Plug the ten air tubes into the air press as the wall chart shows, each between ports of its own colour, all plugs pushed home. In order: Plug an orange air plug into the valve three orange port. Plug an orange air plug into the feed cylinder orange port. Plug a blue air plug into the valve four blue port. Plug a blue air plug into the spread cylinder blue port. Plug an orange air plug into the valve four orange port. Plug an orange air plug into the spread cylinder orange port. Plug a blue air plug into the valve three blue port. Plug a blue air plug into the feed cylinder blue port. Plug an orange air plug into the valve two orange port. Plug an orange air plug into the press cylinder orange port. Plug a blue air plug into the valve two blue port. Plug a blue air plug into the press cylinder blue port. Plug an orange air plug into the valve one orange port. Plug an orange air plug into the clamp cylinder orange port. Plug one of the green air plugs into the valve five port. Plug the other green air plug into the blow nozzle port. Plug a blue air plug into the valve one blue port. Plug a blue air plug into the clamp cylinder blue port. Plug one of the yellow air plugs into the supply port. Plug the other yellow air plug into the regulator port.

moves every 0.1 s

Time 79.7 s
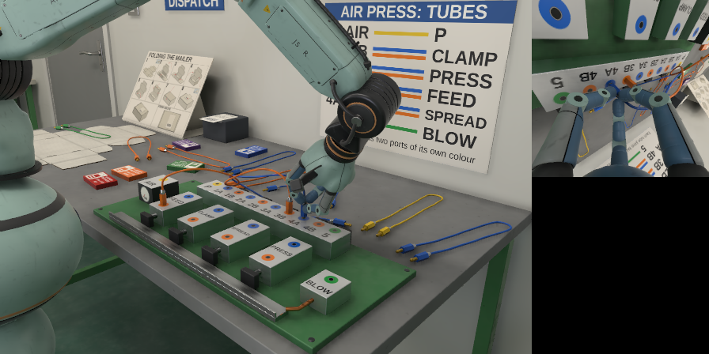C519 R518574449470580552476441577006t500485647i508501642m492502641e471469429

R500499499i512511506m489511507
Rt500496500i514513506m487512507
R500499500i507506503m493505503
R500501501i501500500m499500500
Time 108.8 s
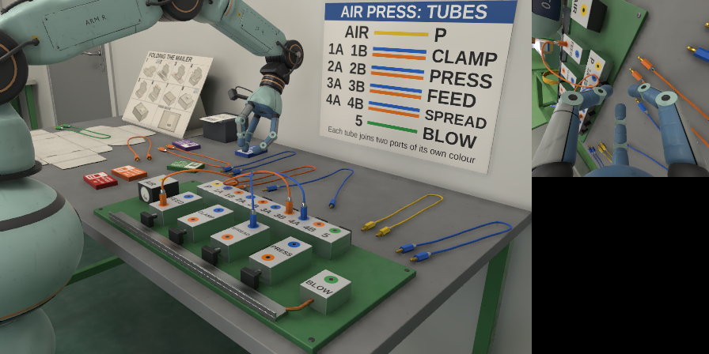C519 R489570522462580453563560550026t500479647i518510647m482511647e454488496

R502535502502507513500
R501532499501504508500
R500524499
R500511500
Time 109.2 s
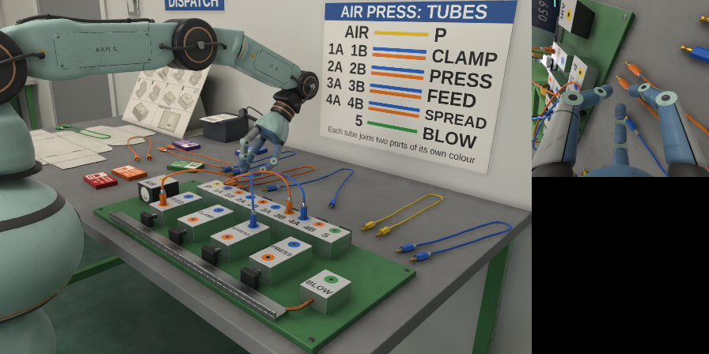C519 R489583523449574457557567547026t500479647i518510647m482511647e459509496

R500503500
hold
hold
R495505495500501501500
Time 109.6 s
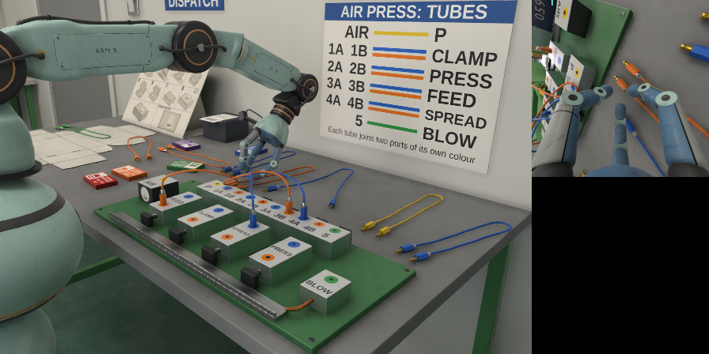C519 R489584523449574457558567547026t500479647i518510647m482511647e459510496

R490510490500503501500
R491512491500503500500
R494513495500502500500
R496512497
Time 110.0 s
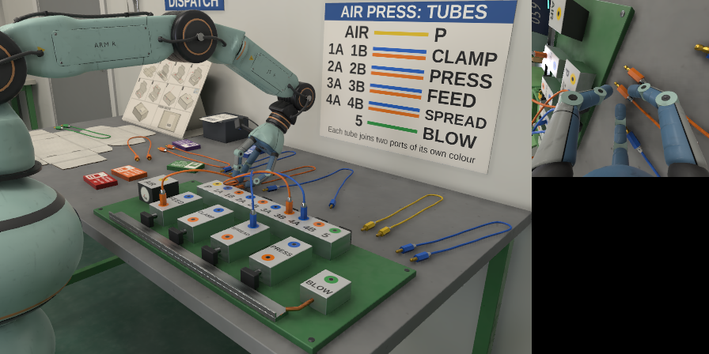C519 R485589519447574459559567545026t500479647i518510647m482511647e459505495

R498510498
R498508499
R498508499
Ri501503501
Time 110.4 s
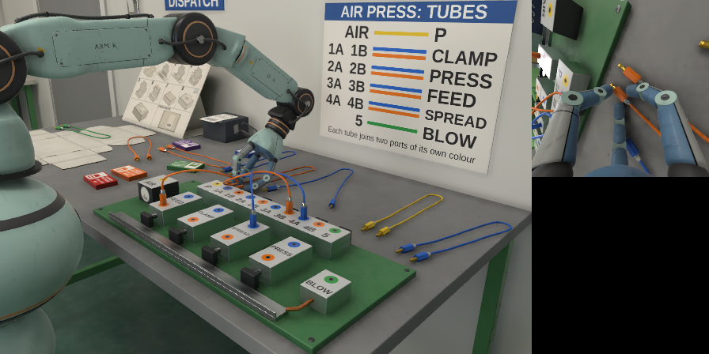C519 R485592519447574459559567545023t500479647i517507645m482507645e459506495

R498505499500500500500m499505502
R498505499i502506502
Ri502507503m498507503
Rt500504500i491499501m509499501
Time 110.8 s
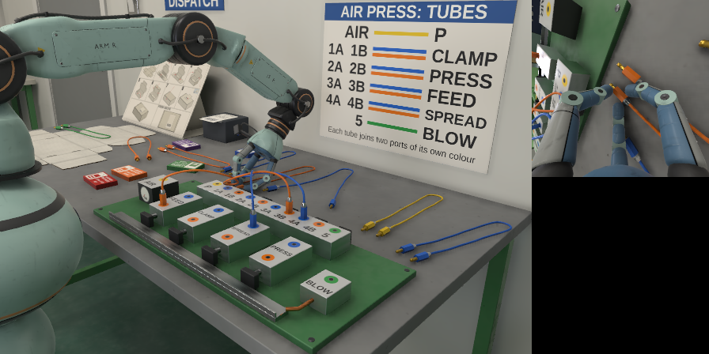C519 R485592519447574459559567545023t500479647i517506645m483506645e459506495

Ri486497496m513496496
Ri487497495
R499503499i493501497m506501498
Ri496503499m505503499
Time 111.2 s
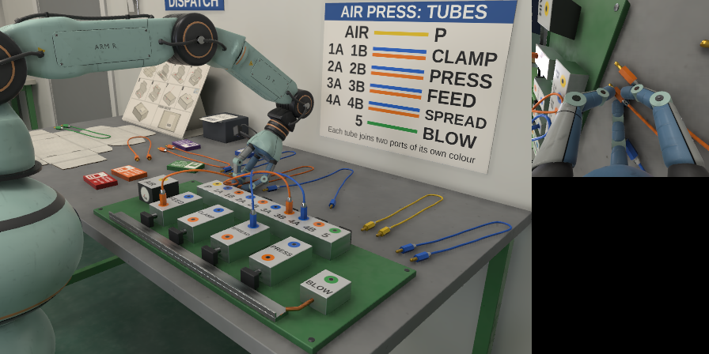C519 R484593519447574459559567545012t500483647i512503644m488503644e459506495

Ri496504500m504504500
Ri496504500
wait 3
R500496500
R500489500
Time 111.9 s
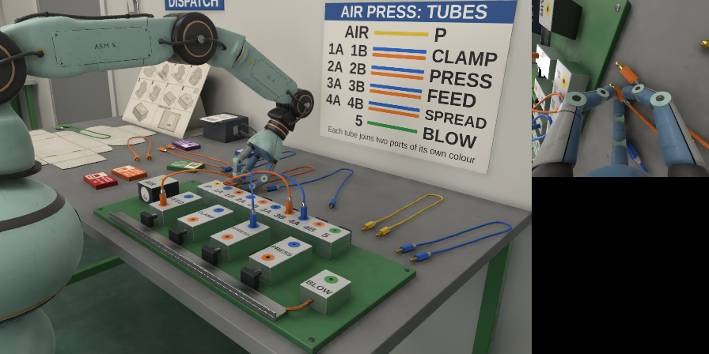C519 R484592519447574459559567545013t500483647i513505645m488505645e459505495

R500482500i494500498m506500498
R499479500i492497497m508498497
R500485500i490496496m509497497
Ri489497496m510497497
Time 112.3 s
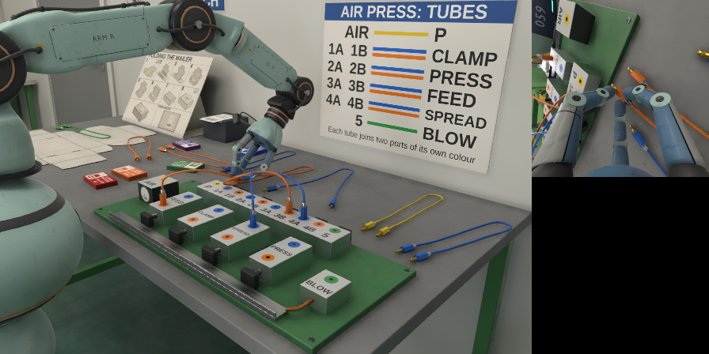C519 R484585519447574459559567545011t500483647i510505645m490506645e458499494

hold
Ri492500497m510497496
R500501500i492500497m511496495
R500507500i491500497
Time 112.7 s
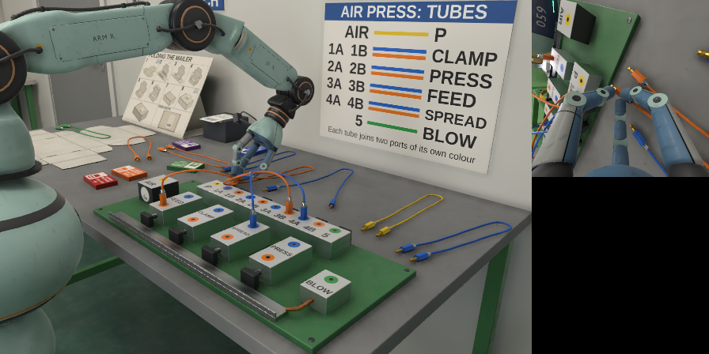C519 R484585519447574459559567545010t500483647i509503645m489506647e458499494

R500512500m512495495
R500512500
R499510500
R500506500
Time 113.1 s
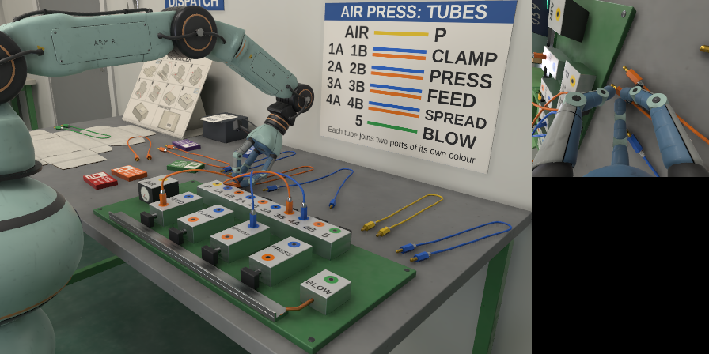C519 R484590518447574459559567545009t500483647i509503645m490505647e459503495

hold
hold
hold
R500498500i495500498m506498497
R500496500i499500500m500500501
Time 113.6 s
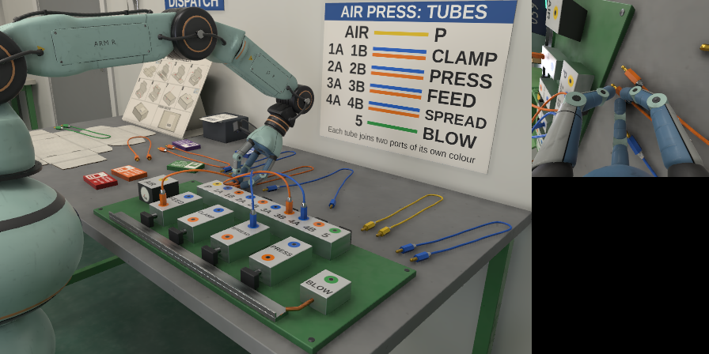C519 R484590519447574459559567545009t500483647i509503646m490505648e459503495

R500496500t500498500i502501500m498501500
R501497501t500495500i504502500m496502500
R502496502t500493500i509506500m490506499
R503495503t500497500i508506501m492505499
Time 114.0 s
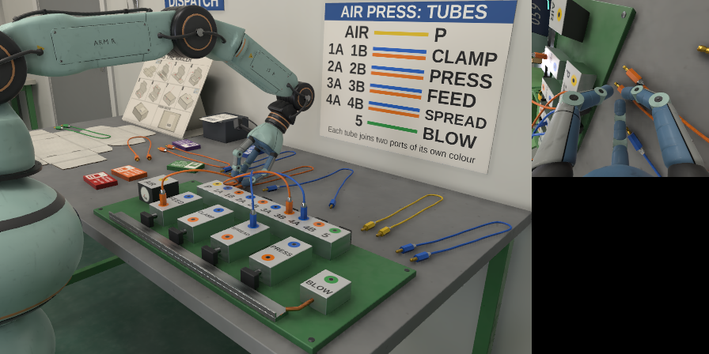C519 R485588519447574459559567545017t500479647i512505645m487507647e459503495

R506491504i506505501
R508488506t500502500i503503501
R508487507t500501500
R508487506
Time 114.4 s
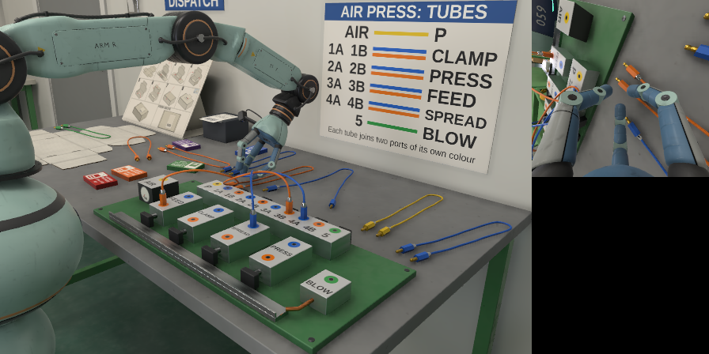C519 R488583521447574459559567545026t500479647i518510646m481511647e459506495

R505492504i501501500
hold
R500500500
hold
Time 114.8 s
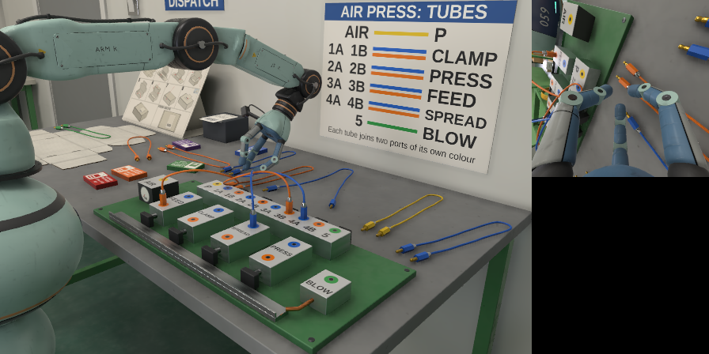C519 R489581522447574459559567545027t500479647i519510646m481511647e459508495

R499501499
R495507496
R490513492499499501500
R490516492498499502500
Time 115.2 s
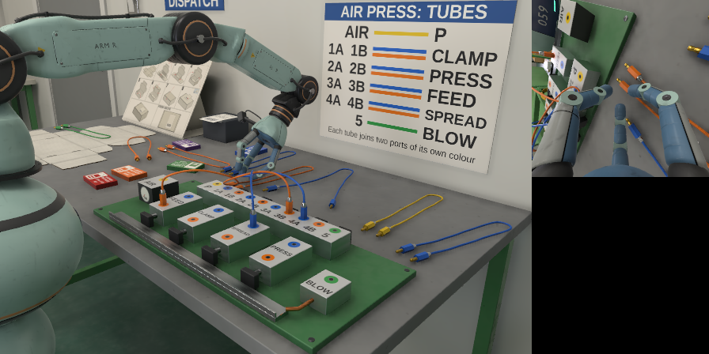C519 R486585520446573458558568545027t500479647i519510646m481511647e459505495

R492516494
R494515495
R496512496500499501500
R498510498
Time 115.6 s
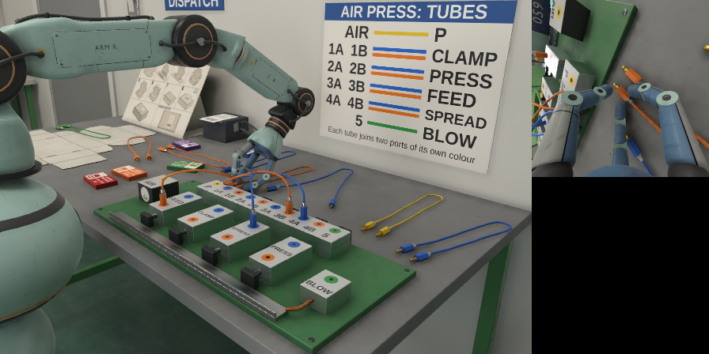C519 R484591518445572457556570545027t500479647i519510646m481511647e459507495

R498509499500500500500
R498508499
R498509498m500503501
Ri501504502m500505502
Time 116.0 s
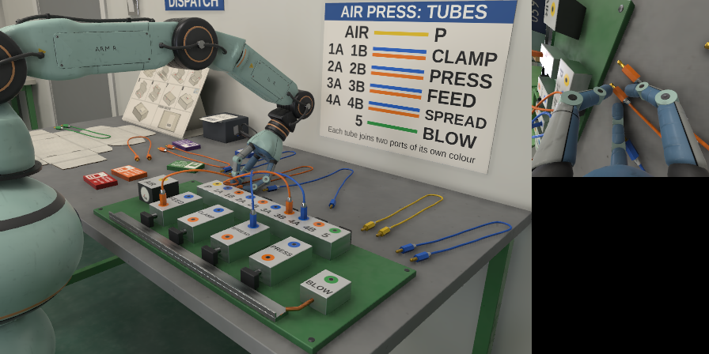C519 R484592518446572457557569545023t500479647i518506645m482505645e459508495

Ri501506503
Ri502507503m499507503
Ri502508504m498508503
Rt500504500i491500501m509500501
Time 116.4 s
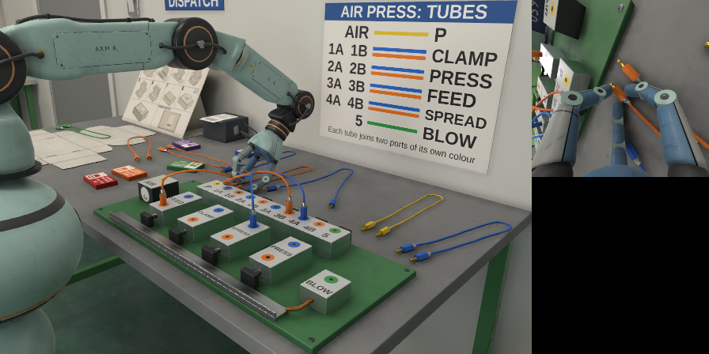C519 R484592518446572457557569545023t500479647i518505645m482505645e459508495

Ri486498496m515498496
Rm514498495
Ri493501497m507501497
Ri495504499m505504499
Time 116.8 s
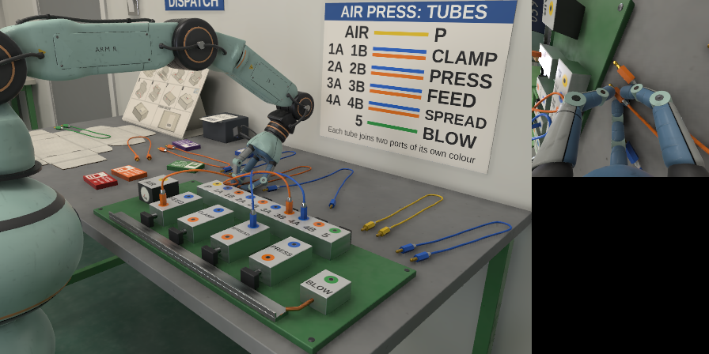C519 R484593518445572457556569545012t500482647i512501644m488501644e459508495

Ri496505500
Ri497505501m504504500
hold
Ri498505501m503504501
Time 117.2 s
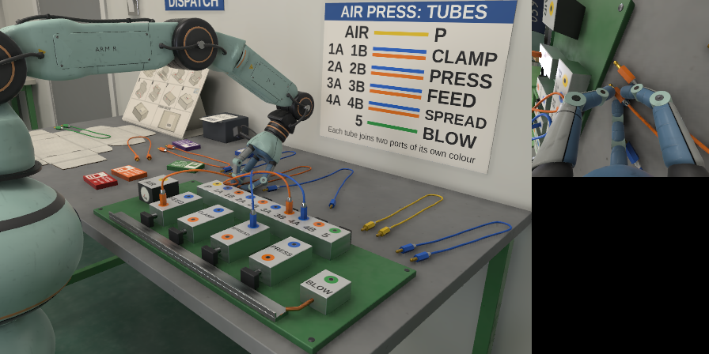C519 R484593518445572457556569545012t500482647i512502644m488502644e459508495

Ri499505501
hold
hold
R498498499
R498491499
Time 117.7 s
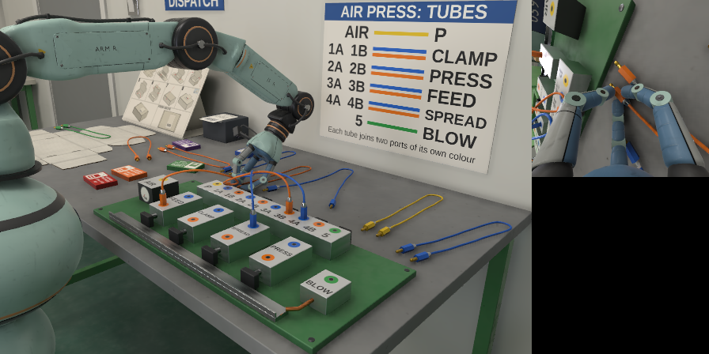C519 R484593518445572457556569545013t500482647i513504645m488504645e459507495

R499482500i497502500m504501499
R500478500i495499498m506499498
R500486500
R501496500
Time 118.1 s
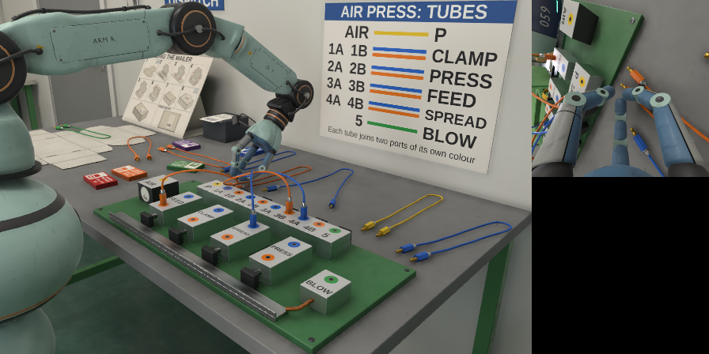C519 R483585518446572457557569545009t500482647i510505644m493505644e458501495

hold
R500500500i499500500
Rt500496500i509506503m487506503
R500499500
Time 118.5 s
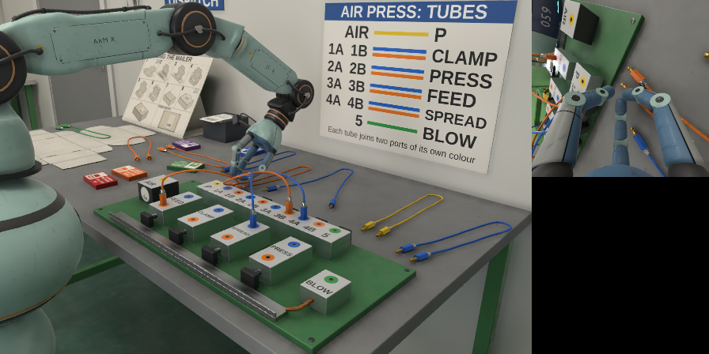C519 R483585518445572457556570545014t500481647i512507645m490506645e458501495

R500499500
R500499500m495503501
hold
R501499501i501500500
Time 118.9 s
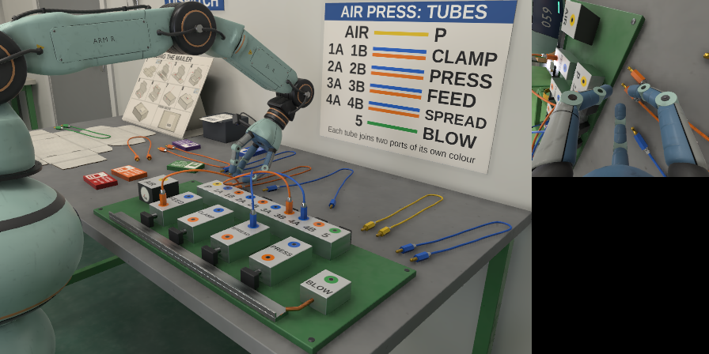C519 R483585518445572457556570545026t500479647i518511647m482511647e458501495

R501498501
R502498501
R502497502
R503496502
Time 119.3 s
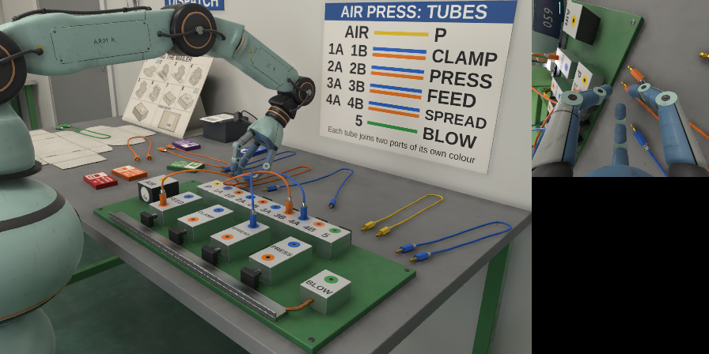C519 R484583519445572457556569545027t500478647i518511647m482511647e458502495

R503496502
hold
hold
hold
R498508500
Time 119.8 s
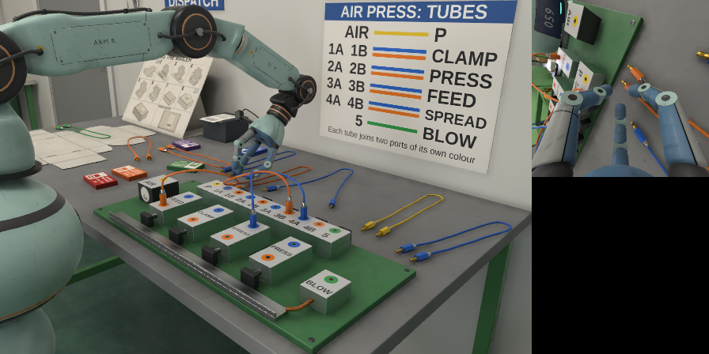C519 R485583519445572457556570545027t500478647i518511647m482511647e459502495

R497516499500501499500
R497518498
R497515498501501499500
R498512499
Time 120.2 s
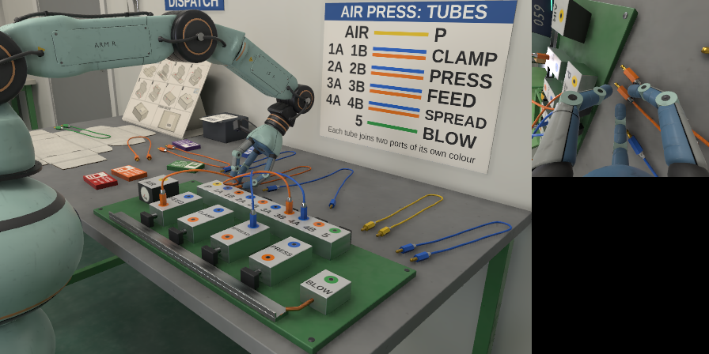C519 R484590518446573458558569544027t500478647i518511647m482511647e459504495

R499509499
R498509499
R498508499
Ri501504501
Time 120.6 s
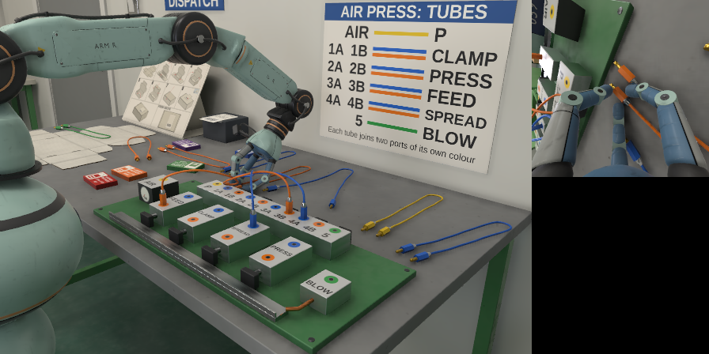C519 R484592518446573459558568544023t500478647i517506645m482506645e459506495

R498506498i502506502m499506502
Ri502507502
Ri502508503m498507503
Rt500504500i491499501m509499501
Ri486497496m514497496
Ri487498496
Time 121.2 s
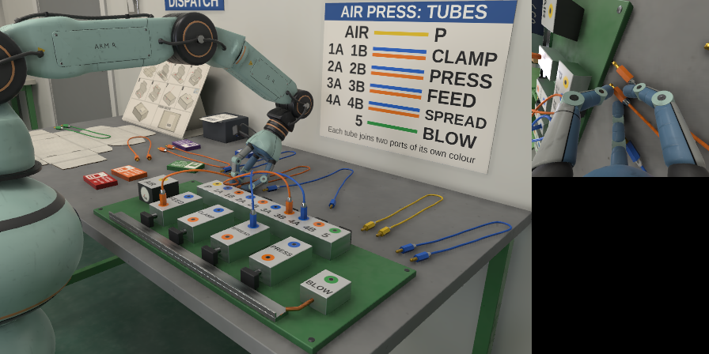C519 R483593518446573459558568545014t500481647i513503645m487503645e459506495

Ri494501498m506501498
Ri495504499m504504499
Ri496504500
Ri496505500m503505500
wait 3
R499496500
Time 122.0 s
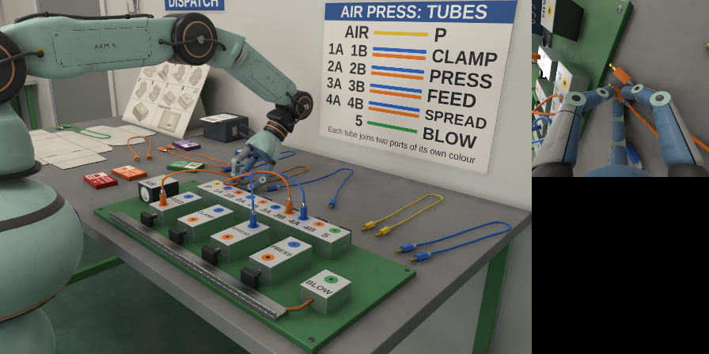C519 R483593518446573459558568544013t500482647i512503644m488503644e459506495

R499489500
R500482500i494501498m506500498
R500479500i494499498m506499498
R500485500i492498497m508498497
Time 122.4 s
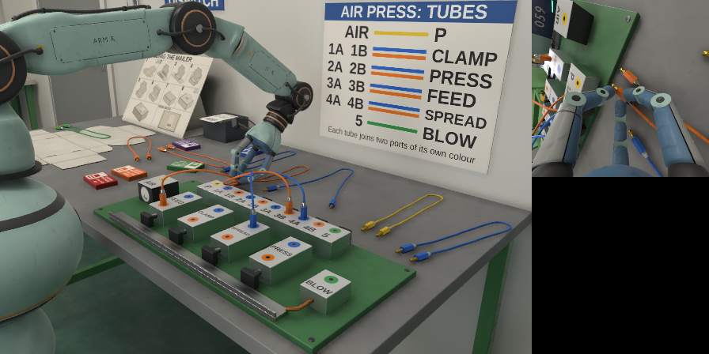C519 R483586518446573458558568544013t500482647i510507645m489506645e458500495

Ri491497497m509498497
Ri490497496m510498496
Ri489497496m511498496
hold
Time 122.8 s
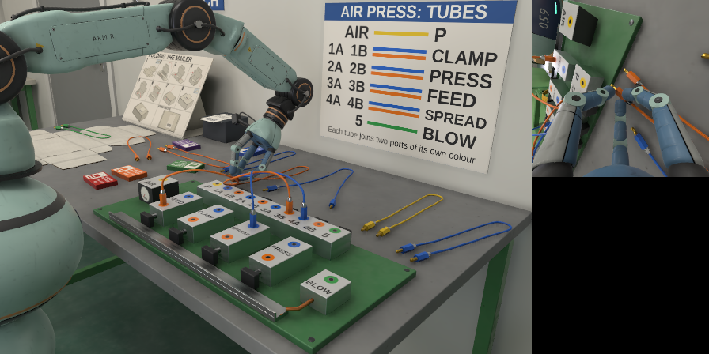C519 R483585518446573458558568544011t500482647i510506646m490506646e458499495

Ri491495496m510494496
Ri486492491m514492491
hold
Ri485496492m514496492
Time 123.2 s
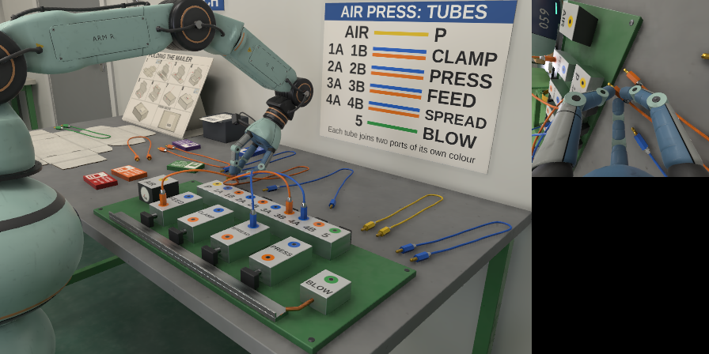C519 R483585518446573458558568544009t500482647i510501645m490501645e458499495

Rm514499493
Ri485499493m514500493
hold
hold
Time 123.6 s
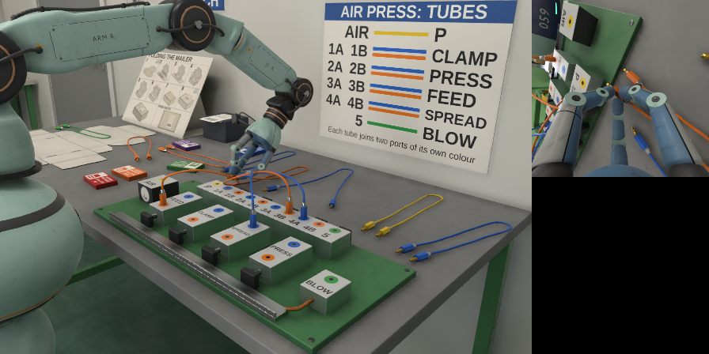C519 R483585518446573458558568544009t500482647i510501645m490501645e458499495

hold
hold
R500488500501500501500
R500475499503500501500
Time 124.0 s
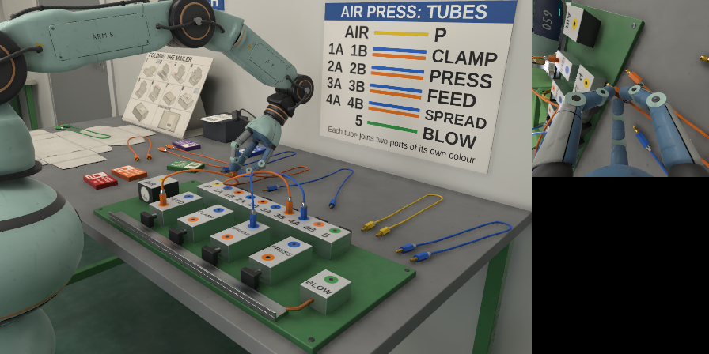C519 R483581518445573459557568545009t500482647i510501645m490502645e458497494

R500463499508499502500
R501456498513497503500
R503453494516496503500
R506456489517496502500
